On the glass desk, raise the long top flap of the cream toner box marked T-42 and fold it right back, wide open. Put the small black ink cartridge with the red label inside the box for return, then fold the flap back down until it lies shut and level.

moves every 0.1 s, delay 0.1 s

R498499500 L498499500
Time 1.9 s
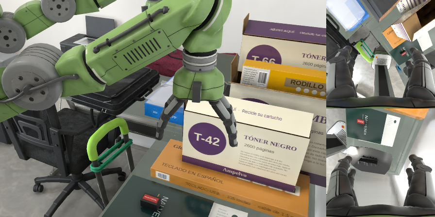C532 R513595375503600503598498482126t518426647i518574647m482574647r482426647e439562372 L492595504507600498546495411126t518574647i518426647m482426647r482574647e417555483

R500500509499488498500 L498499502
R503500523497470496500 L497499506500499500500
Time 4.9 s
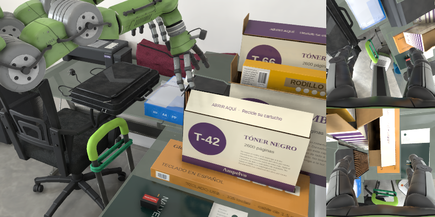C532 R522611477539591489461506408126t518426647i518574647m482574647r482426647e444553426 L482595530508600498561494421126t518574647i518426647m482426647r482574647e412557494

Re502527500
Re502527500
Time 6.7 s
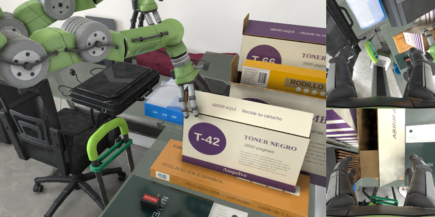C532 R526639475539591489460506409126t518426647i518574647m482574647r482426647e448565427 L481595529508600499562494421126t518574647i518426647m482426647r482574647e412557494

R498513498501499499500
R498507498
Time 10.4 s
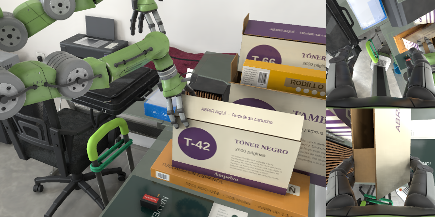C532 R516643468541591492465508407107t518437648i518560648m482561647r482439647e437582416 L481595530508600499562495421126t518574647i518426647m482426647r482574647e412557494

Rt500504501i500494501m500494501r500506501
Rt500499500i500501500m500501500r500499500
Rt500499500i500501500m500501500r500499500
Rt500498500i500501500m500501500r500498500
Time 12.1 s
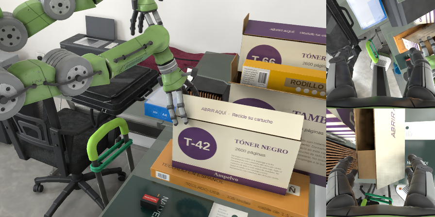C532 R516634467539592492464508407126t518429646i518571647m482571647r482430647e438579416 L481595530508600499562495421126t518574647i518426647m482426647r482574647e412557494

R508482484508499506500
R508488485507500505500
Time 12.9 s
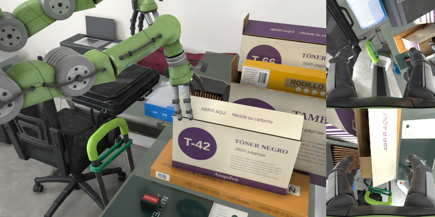C532 R519629463533594501464513408126t518429646i518571647m482571647r482429646e440578411 L481595530508600499562495421126t518574647i518426647m482426647r482574647e412557494

R499500494t500509500i500493499m500492499r500509500
R500501490501499500500t500512500i500489500m500489500r500512500
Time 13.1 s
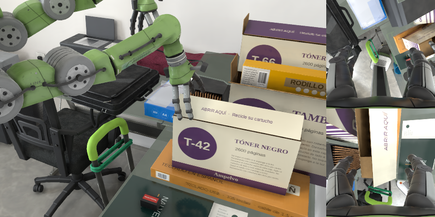C532 R519629463533594501464513408122t518431647i518569647m482569647r482431647e440578411 L481595530508600499562495421126t518574647i518426647m482426647r482574647e412557494

R499501488t500510500i500488500m500488500r500512500
R498502486t500506500i500488500m500487500r500512500
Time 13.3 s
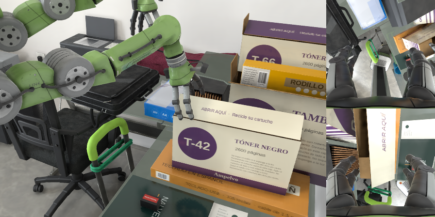C532 R519629461533594502465514407106t518440647i518562647m482561647r482440647e439579409 L481595530508600499562495421126t518574647i518426647m482426647r482574647e412557494

R496500485t500504500i500489500m500488500r500511500
R494499483t500505500i500495500m500495500r500505500
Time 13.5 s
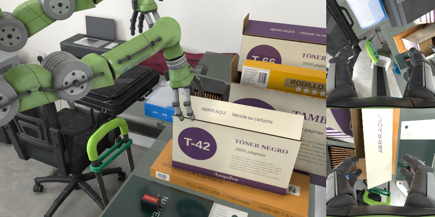C532 R519630458533594502465514407095t518443647i518554647m482553646r482447647e438580407 L481595529508600499562495421126t518574647i518426647m482426647r482574647e412557494

R493494481t500506500i500495500m500497500r500504500
R492489480t500500501i500496500m500495500r500504500
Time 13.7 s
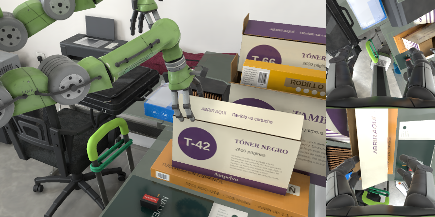C532 R518629455533594502465514407089t518446647i518551647m482550646r482450647e436582405 L481595529508600499562495421126t518574647i518426647m482426647r482574647e412557494

R492487478t500507501i500482499m500481499r500519499
R491488477t500522498i500465494m500466494r500534494
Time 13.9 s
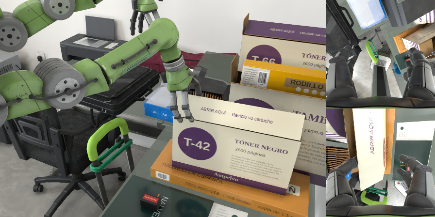C532 R516627451533594502465514407084t518447647i518548647m482546646r482453647e434582402 L481595530508600499562495421126t518574647i518426647m482426647r482574647e412557494

R490491476t500529496i500460490m500460490r500540490
R490495475t500496499i500516501m500517501r500482501
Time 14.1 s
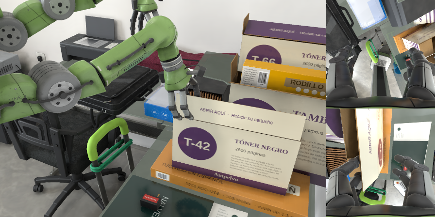C532 R514625446533594502465515407046t518463647i518525644m482524644r482475644e432583399 L481595529508600499562495421126t518574647i518426647m482426647r482574647e412557494

R490501475t500484501r500467505
R490505476i500530504r500469504
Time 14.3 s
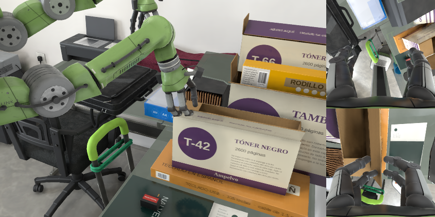C532 R512624441533594502465515407050t518462646i518528645m482527645r482471646e429584395 L481595529508600499562495421126t518574647i518426647m482426647r482574647e412557494

R491510477m500512500r500490499
R492514479
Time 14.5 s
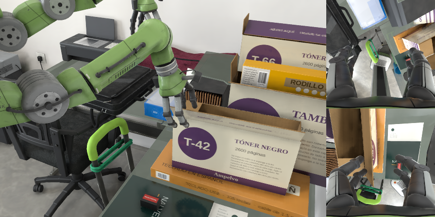C532 R511625436533594502465515407077t518453647i518546647m482546646r482452647e426586392 L481595529508600499562495421126t518574647i518426647m482426647r482574647e412557494

R494515483
R495514488
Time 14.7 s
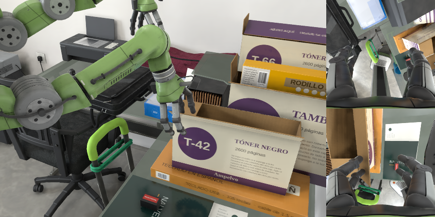C532 R509629432533594502465514407080t518452647i518548647m482548646r482452646e424588390 L481595529508600499562495421126t518574647i518426647m482426647r482574647e412557494

R496510493
R497506496
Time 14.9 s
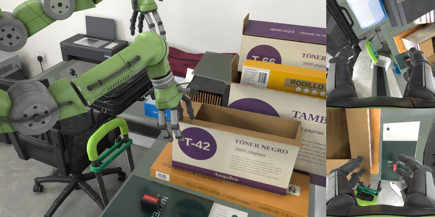C532 R508631430533594502465514407080t518452647i518548647m482548646r482452646e423590389 L481595529508600499562495421126t518574647i518426647m482426647r482574647e412557494

hold
Re499494499
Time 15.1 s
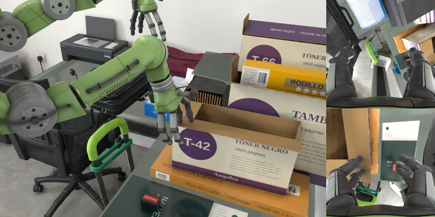C532 R508633429533594502465514407080t518452647i518548647m482548646r482452646e423590389 L481595529508600499562495421126t518574647i518426647m482426647r482574647e412557494

hold
hold
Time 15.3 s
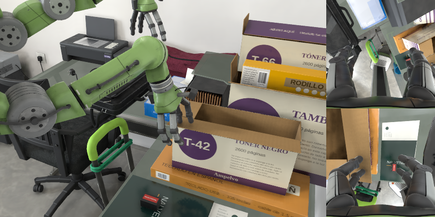C532 R508632429533594502465514407080t518452647i518548647m482548646r482452646e423589389 L481595529508600499562495421126t518574647i518426647m482426647r482574647e412557494

R490487488499501500500t500504500i500497500m500497500r500504500
R480476478497501501500t500505500i500494500m500494500r500507500
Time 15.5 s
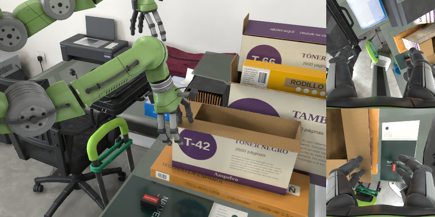C532 R508632429533595502465514407080t518452647i518548647m482548646r482452646e421589388 L481595529508600499562495421126t518574647i518426647m482426647r482574647e412557494

R467473478493503504500t500514499i500480499m500480499r500520499e487493494
R461476484491504506500t500501500i500496500m500496500r500504500e491496500
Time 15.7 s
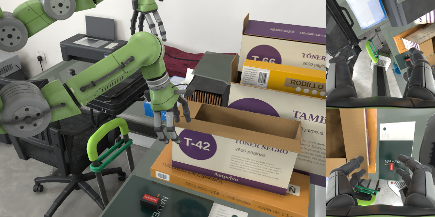C532 R503627424532595499464511407071t518457647i518544647m482543646r482457646e418588386 L482595529507600499562495421126t518574647i518426647m482426647r482574647e412557494

R469484492493503506500i500504500m500504500r500495500e495498502
R482492496495502504500e499497503
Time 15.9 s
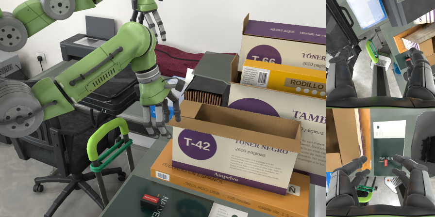C532 R495622421528596492461504408061t518460646i518537646m482537646r482464646e416588386 L481595529508600499562495421126t518574647i518426647m482426647r482574647e412557494

hold
hold
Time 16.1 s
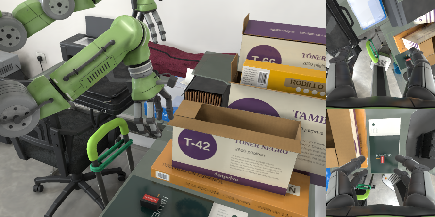C532 R492621420527596489460501408070t518457647i518543647m482543646r482457646e416587386 L481595529508600499562495421126t518574647i518426647m482426647r482574647e413557494

R499500499
hold
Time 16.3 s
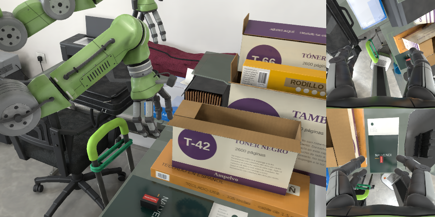C532 R492621420526596489460500408071t518457647i518544646m482543646r482456646e416587386 L482595530508600499562495421126t518574647i518426647m482426647r482574647e413557494

hold
hold
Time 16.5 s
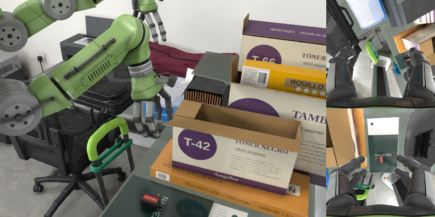C532 R492621420526596489460500408071t518457647i518544646m482543646r482456646e416587386 L482595529508600499562495421126t518574647i518426647m482426647r482574647e412557494

R499499500
R500500501
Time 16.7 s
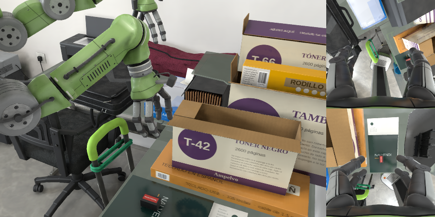C532 R492621420526596489460500408071t518457647i518544646m482543646r482456646e416587386 L481595529508600499562495421126t518574647i518426647m482426647r482574647e412557494

hold
hold
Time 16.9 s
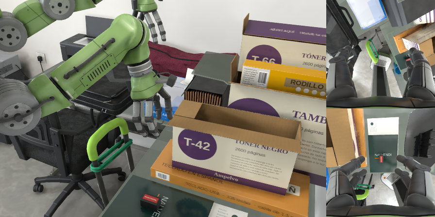C532 R492621421526596489460500408071t518457647i518544646m482543646r482456646e416587386 L481595529508600499562495421126t518574647i518426647m482426647r482574647e413557494

hold
hold
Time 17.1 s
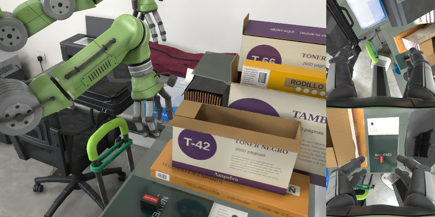C532 R492621421526596489460500408071t518457647i518544646m482543646r482456646e416587386 L481595529508600499562495421126t518574647i518426647m482426647r482574647e412557494

R498501499e501502501 L498501499e502502501
R499506499e501506501 L499506499e502506501
R499511499e502512501 L499511499e502511501
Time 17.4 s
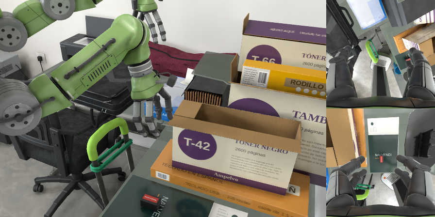C532 R492622421526596489460500408071t518457647i518544646m482543646r482456646e416588386 L481596529508600499562495421126t518574647i518426647m482426647r482574647e412558494

R499516499e502516501 L499515499e502516501
R499520499e501519501 L499519499e502520501
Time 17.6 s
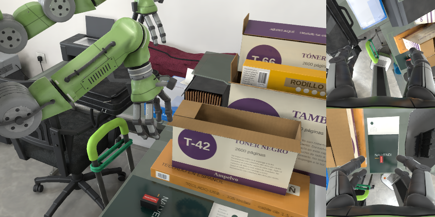C532 R492625421526596489460500408071t518457647i518544646m482543646r482456646e416591386 L481599529508600499562495421126t518574647i518426647m482426647r482574647e413561494

R499524499e501522500 L499524499e501523501
R499525499e501525501 L499526499e501525500
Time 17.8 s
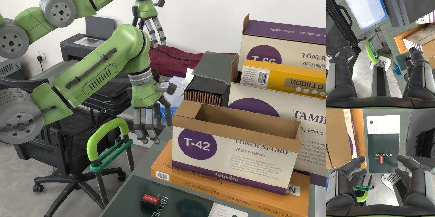C532 R492629421526596489460500408071t518457647i518544646m482543646r482456646e416596386 L481603529508600499562495421126t518574647i518426647m482426647r482574647e412566494

R499524499e502525501 L498525498e501525501
R499523499e502524501 L498523499e502524501
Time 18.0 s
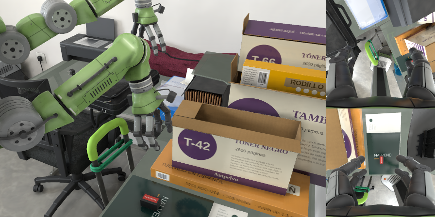C532 R492635421526596489460500408071t518457647i518544646m482543646r482456646e416601386 L481609529508600499562495421126t518574647i518426647m482426647r482574647e412572494

R499522499e502523501 L499521499e502523501
R499522499e502522501 L499521499e502522501
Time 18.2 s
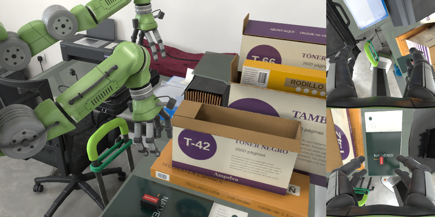C532 R492640421526596489460500408071t518457647i518544646m482543646r482456646e416606386 L481614529507600499562495421126t518574647i518426647m482426647r482574647e412577494

R499522499e501522501 L499521499e502522501
R499522499e501522501 L499522499e502522501
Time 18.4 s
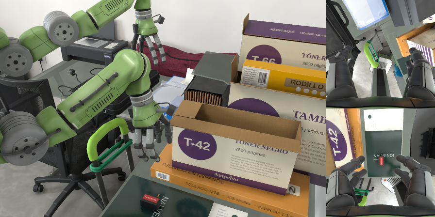C532 R492645421526596489460500408071t518457647i518544646m482543646r482456646e416611386 L481619529508600499562495421126t518574647i518426647m482426647r482574647e412581494

R499521499e502521501 L499520499e502521501
R499519499e502520501 L499519499e502520501
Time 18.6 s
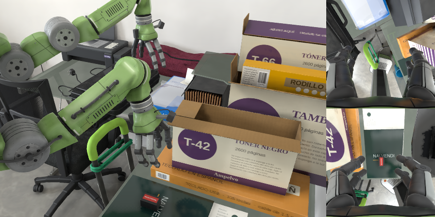C532 R492649421526596489460500408071t518457647i518544646m482543646r482456646e416615386 L481623529508600499562495421126t518574647i518426647m482426647r482574647e412586494

R499520499e502521501 L499520499e501521501
R499520500e502521501 L499520499e501521501
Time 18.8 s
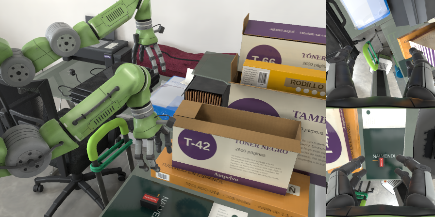C532 R492654421526596489460500408071t518457647i518544646m482543646r482456646e416620386 L481627529508600499562495421126t518574647i518426647m482426647r482574647e412590494

R499521500e502521501 L499521499e501521501
R499520499e502520501 L499520499e501520501
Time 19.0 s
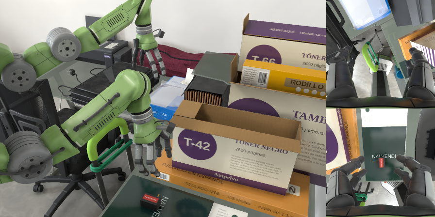C532 R492658421526596489460500408071t518457647i518544646m482543646r482456646e416624386 L481632529508600499562495421126t518574647i518426647m482426647r482574647e412595494

R499519499e501520501 L498519499e501520501
R499519499e502520501 L499519499e501520501
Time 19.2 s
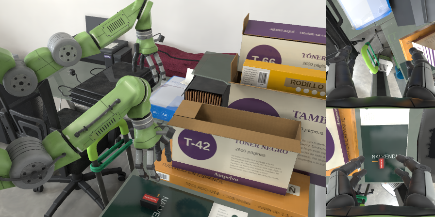C532 R492662421526596489460500408071t518457647i518544646m482543646r482456646e416628386 L481636529508600499562495421126t518574647i518426647m482426647r482574647e412599494

R499520499e502520501 L499519499e502520501
R499520499e502520501 L499519499e502520501
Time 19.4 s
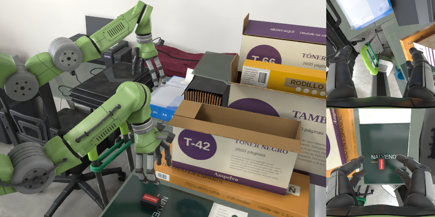C532 R492667421526596489460500408071t518457647i518544646m482543646r482456646e416633386 L481641529508600499562495421126t518574647i518426647m482426647r482574647e412603494

R500519499e502520501 L499519499e501520501
R500519499e502520501 L499519499e501520501
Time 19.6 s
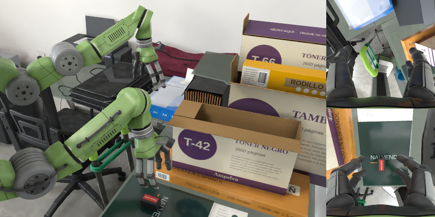C532 R492671421526596489460500408071t518457647i518544646m482543646r482456646e416637386 L481645529508600499562495421126t518574647i518426647m482426647r482574647e412607494

R499519499e501519501 L499519499e501519501
R499518500e501518501 L499517499e501518501
